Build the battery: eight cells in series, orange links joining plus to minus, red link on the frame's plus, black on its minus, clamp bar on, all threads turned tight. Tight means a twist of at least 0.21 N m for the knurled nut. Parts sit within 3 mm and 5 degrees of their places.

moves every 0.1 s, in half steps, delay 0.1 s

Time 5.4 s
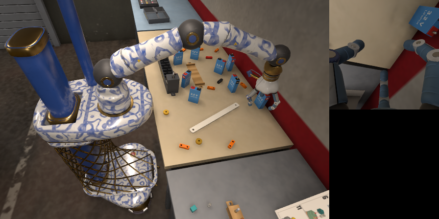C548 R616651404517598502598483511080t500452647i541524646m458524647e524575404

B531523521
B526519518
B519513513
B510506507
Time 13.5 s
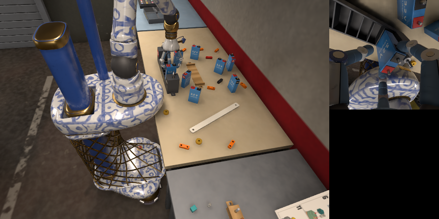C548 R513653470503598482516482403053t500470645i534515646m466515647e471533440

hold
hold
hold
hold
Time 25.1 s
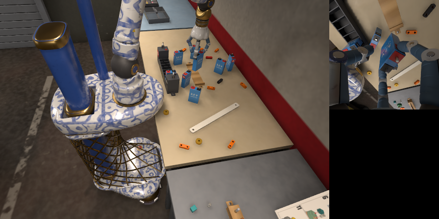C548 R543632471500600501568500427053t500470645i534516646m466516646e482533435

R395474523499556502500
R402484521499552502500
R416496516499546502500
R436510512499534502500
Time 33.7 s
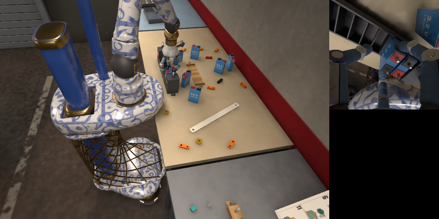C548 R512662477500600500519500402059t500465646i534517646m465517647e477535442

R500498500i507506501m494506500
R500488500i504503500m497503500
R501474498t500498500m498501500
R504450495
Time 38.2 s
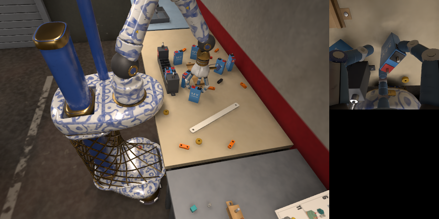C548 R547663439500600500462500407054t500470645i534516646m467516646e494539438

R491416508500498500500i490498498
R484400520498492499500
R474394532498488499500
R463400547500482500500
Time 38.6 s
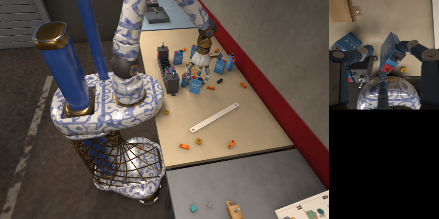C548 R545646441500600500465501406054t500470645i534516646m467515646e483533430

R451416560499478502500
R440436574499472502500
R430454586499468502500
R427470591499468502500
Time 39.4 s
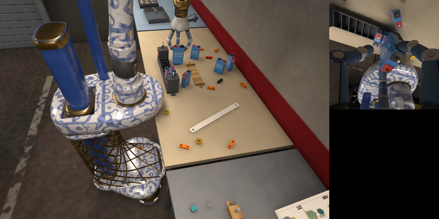C548 R519624474500600499505499400054t500470645i534516646m467515646e468529420

R465536542501484502500
R483534522501492502500
R494526507
R498514501
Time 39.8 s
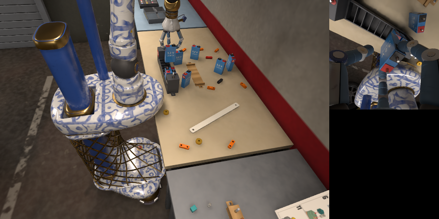C548 R511631484500600500518500402053t500470645i534516646m467515646e469530426

hold
hold
hold
hold
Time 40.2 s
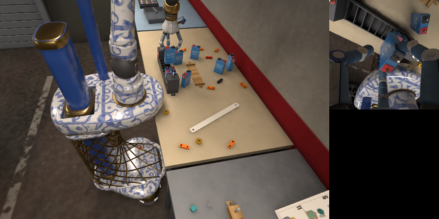C548 R511633484499600500518500402053t500470645i534516646m467515646e470530427

hold
hold
hold
hold
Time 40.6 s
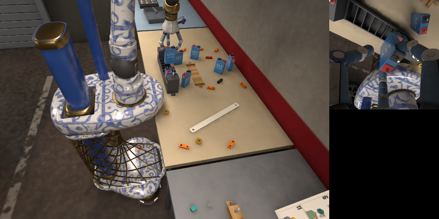C548 R511633484499600500518500402053t500470645i534516646m467515646e470530427

hold
hold
hold
hold
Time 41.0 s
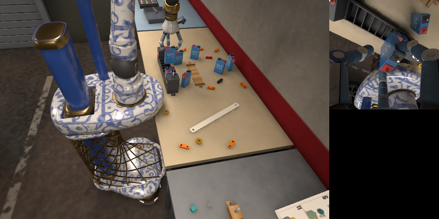C548 R511633484499600500518500402053t500470645i534516646m467515646e470530427

hold
hold
hold
hold
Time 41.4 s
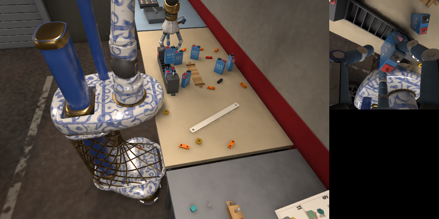C548 R511633484499600500518500402053t500470645i534516646m467515646e470530427

hold
R499508498500498500500
R499522496
R499538498
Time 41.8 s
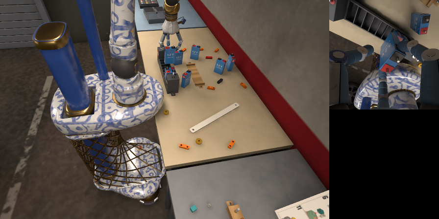C548 R511634484499600500519500402053t500470645i534516646m467515646e470530428

R499552498
R501558498
R500556500
R500540500
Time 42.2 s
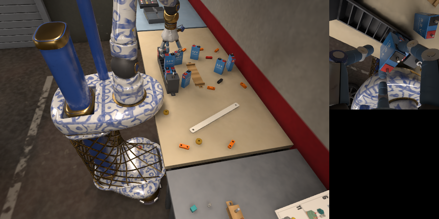C548 R511645484499600500519500402053t500470645i534516646m467515646e472531434

R498524499
hold
R501500498
hold
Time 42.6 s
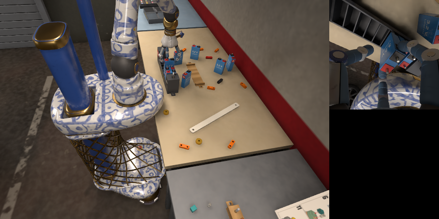C548 R511651484500600500519500402053t500470645i534516646m467515646e474533438

hold
hold
hold
hold
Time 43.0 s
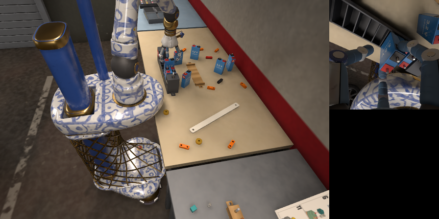C548 R511652484500600500519500402053t500470645i534516646m467515646e474533438

hold
hold
hold
R500498500
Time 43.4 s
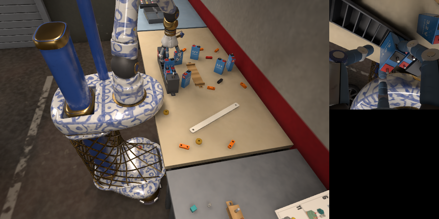C548 R511651484500600500519500402053t500470645i534516646m467515646e474533438

hold
hold
hold
hold
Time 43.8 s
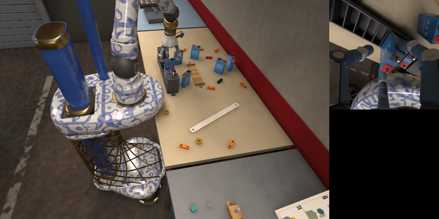C548 R511651484500600500519500402053t500470645i534516646m467515646e474533438

hold
hold
hold
hold
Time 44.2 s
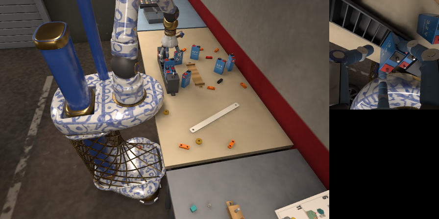C548 R511651484500600500519500402053t500470645i534516646m467515646e474533438

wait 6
R499498502499500502500
R501500502
R501504502
R500508500
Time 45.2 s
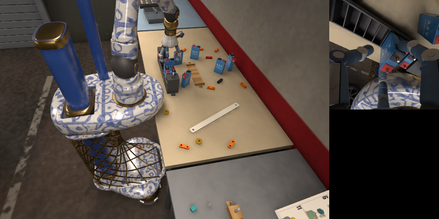C548 R511652484499600500519500402053t500470645i534516646m467515646e474533438

R500514500
R500520500
R500526500
R498530499
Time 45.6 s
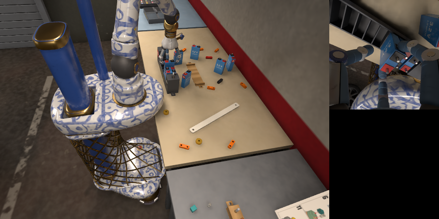C548 R511655484499600500519500402053t500470645i534516646m467515646e475534441

R500526500
R500518500
R500508500
hold
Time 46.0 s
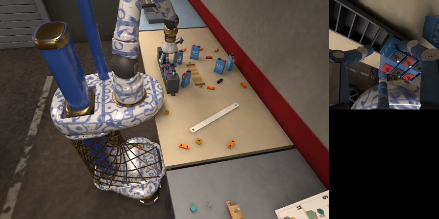C548 R511661484499600500519500402053t500470645i534516646m467515646e477536445

hold
hold
R500498500499500502500
hold
hold
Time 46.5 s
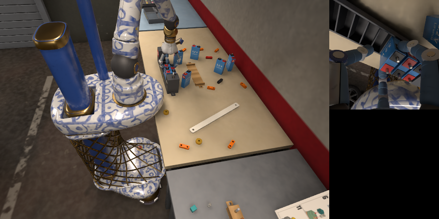C548 R511662484498600500519500402053t500470645i534516646m467515646e477536446

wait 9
Rt500499500m509499498
R501500498t500495501i495501499m504501499
Rt500488501i502505500m497505500
R500500500t500485501i506507500m494507500
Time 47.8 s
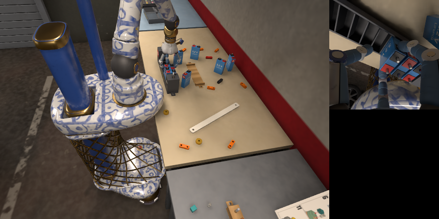C548 R511662484498600500519500402057t500467646i534516646m466516647e478536446

Ri506507500m494507500
R500498500i505504500
R498486499i502501500m498502500
R500472500t500498500i502501500m498501500
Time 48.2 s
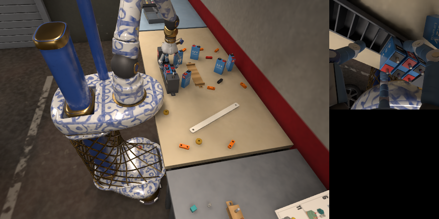C548 R511661484498600500519500402077t500454646i540523646m460523647e478536446

R503454503500496500500
R508442509500488500500
R516446522500470500500
R528460533500452500500
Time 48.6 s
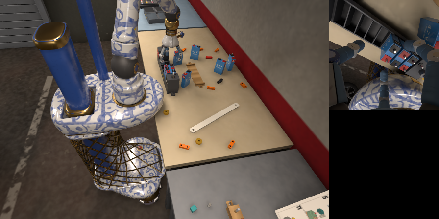C548 R512651486498600500526500403079t500452646i541524646m459524647e475534440

R542478548500432500500
R549492559502416499500e528522544
R554502562502410499500
R552506562502410501500
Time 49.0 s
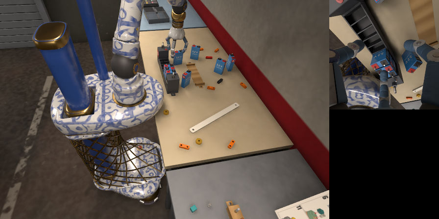C548 R521647497499600500573501432080t500452646i541524646m459524647e479536445

R553508560502408501500
R555506560502408499500
R555506560502408499500
R555506558502408499500
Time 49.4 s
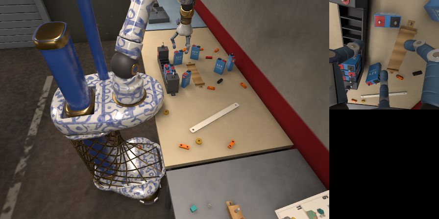C548 R534648510499600499600501495080t500452646i541524646m459524647e490544454

R557506559502408499500
R557506559502408499500
R556506557502412499500
R555506554502418499500
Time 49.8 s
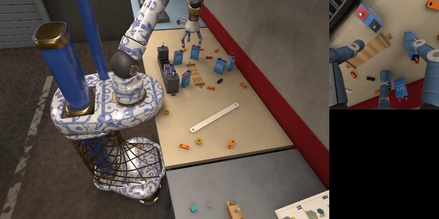C548 R546649523499600498579502561080t500452646i541524646m459524647e502556461

R547506545503430497500
R536504534503446497500
R525500522501462498500
R514500515501478498500
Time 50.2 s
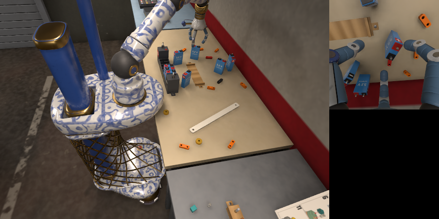C548 R556651532500600499541501591080t500452646i541524646m459524647e510569467

R506500508502490499500
hold
R501500498500500500500
hold
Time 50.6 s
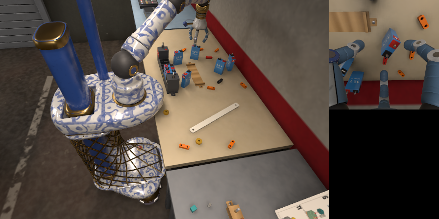C548 R557651534501600500534500594080t500452646i541524646m459524647e511571468

hold
R500508500
R500518500
R498534499
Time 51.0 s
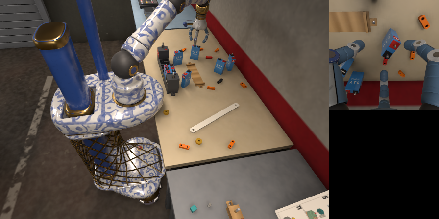C548 R557652534501600500534500594080t500452646i541524646m459524647e512572468

R499542498
R499540498
R501536498t500503500i498499500m502499500
R500524500t500508500i493496500m507496500
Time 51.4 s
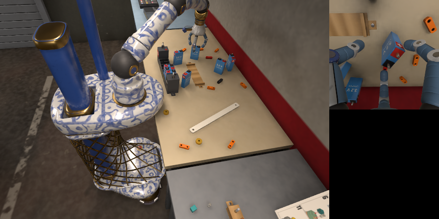C548 R557661533501600499534500594079t500452646i541524646m459524647e513574469

R500514500t500512500i490494500m510494500
R500506500t500512500i490494500m510494500
Rt500501500i499499500m501499500
Rt500500499i496498499m505498499
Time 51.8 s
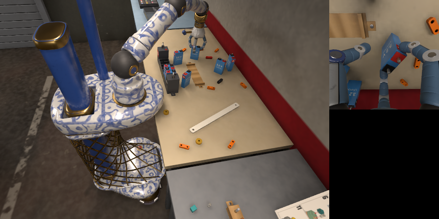C548 R557664534501600500534500594059t500465646i534519647m466519647e513576470

Rt500502499i493497498m508497498
Rt500504499i492496498m508496498
Rt500505499i491496498m510496498
hold
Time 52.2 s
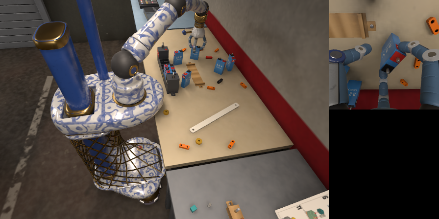C548 R557664534501600500534500594057t500466645i534517646m466517646e513576470

hold
hold
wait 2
R498486499
R497470497500502500500
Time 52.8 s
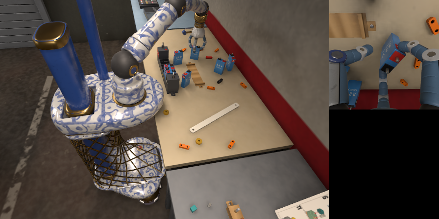C548 R557664533501600499534500594055t500469645i534516646m466516646e513576470

R492446493500512500500
R483428487500524500500m509498498
R471418477500542500500
R460416467499560502500
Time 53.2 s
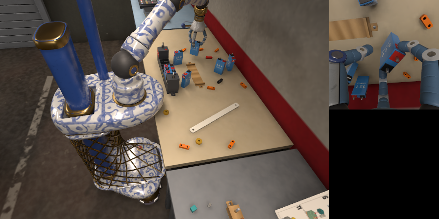C548 R554651531501600500547500588055t500469645i534516646m467516646e510569467

R448426457499576502500
R442438451499586502500
R441448447499592502500
R442458449500592500500
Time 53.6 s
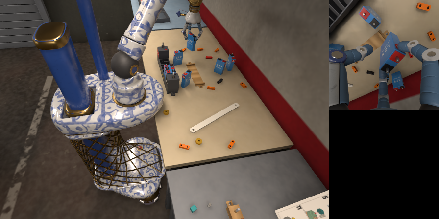C548 R543636522500600500588500547055t500469645i534516646m467516646e499552459

R442466449498590499500
R443470447499592502500
R445476448499592502500
R447478446498592501500
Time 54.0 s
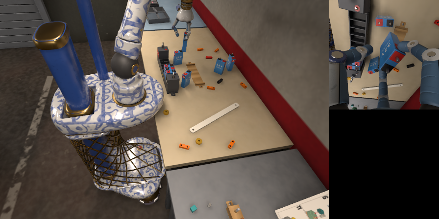C548 R530629511500600500598500478055t500469645i534516646m467516646e486540450

R445482448498590501500
R445486446500590500500
R447494446500588500500
R450502451498580501500
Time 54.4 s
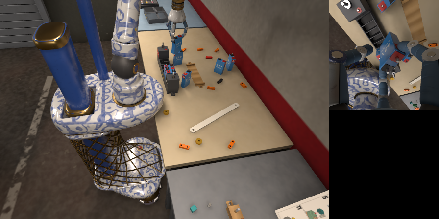C548 R518626499500600501561500421055t500469645i534516646m466516646e476533438

R460516461498568501500
R471526470498548501500
R484526483498528499500
R495520494500510500500
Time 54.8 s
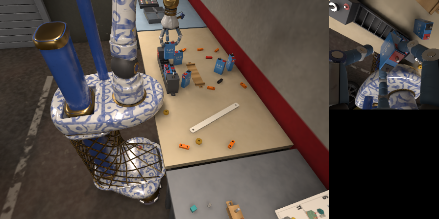C548 R510631491500600499520499402055t500469645i534516646m466516646e471531431

R499510498
hold
hold
hold
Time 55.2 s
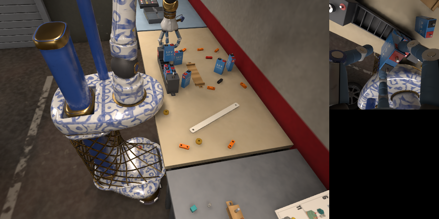C548 R510633491500600500518500402055t500469645i534516646m466516646e471531431

hold
hold
hold
hold
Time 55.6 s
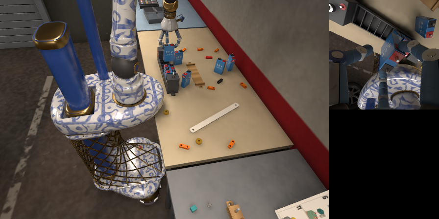C548 R510633491500600500518500402055t500469645i534516646m466516646e471531431

hold
hold
hold
hold
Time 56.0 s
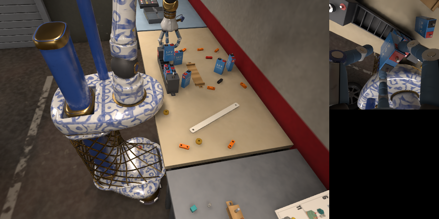C548 R510633491500600500518500402055t500469645i534516646m466516646e471531431

hold
hold
hold
hold
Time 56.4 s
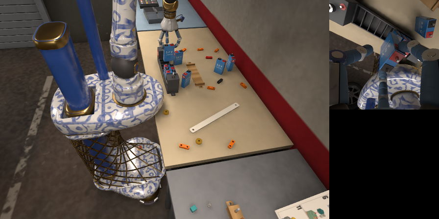C548 R510633491500600500518500402055t500469645i534516646m466516646e471531431

hold
hold
R499510502498502499500
R499522502
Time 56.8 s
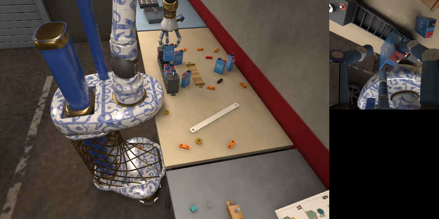C548 R510633491500600500518500402055t500469645i534516646m467516646e471531431

R499538502500502500500
R500552500
R498558499
R500554500
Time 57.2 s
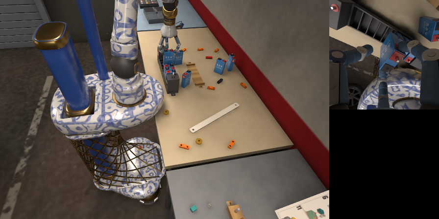C548 R510643491500600499517499401055t500469645i534516646m467516646e473532436

R501540498
R501522498
R498508499
R498502499
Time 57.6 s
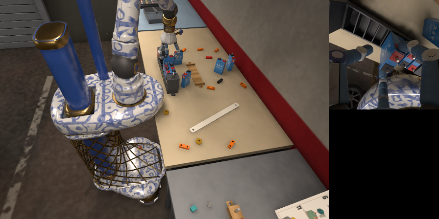C548 R510651491500600499517499401055t500469645i534516646m466516646e475534442

hold
hold
hold
hold
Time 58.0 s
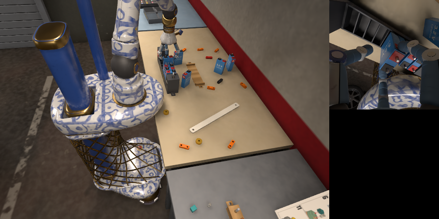C548 R509652491500600499517499401055t500469645i534516646m466516646e475534442

hold
hold
hold
hold
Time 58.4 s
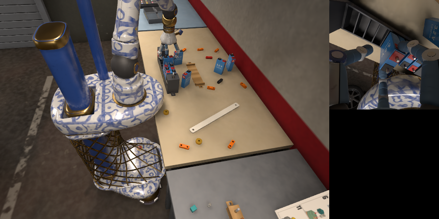C548 R509651491500600499517499401055t500469645i534516646m466516646e475534442

hold
hold
hold
hold
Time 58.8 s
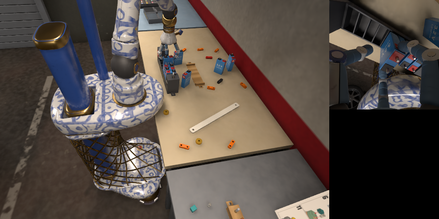C548 R509651491500600499517499401055t500469645i534516646m466516646e475534442

hold
hold
hold
hold
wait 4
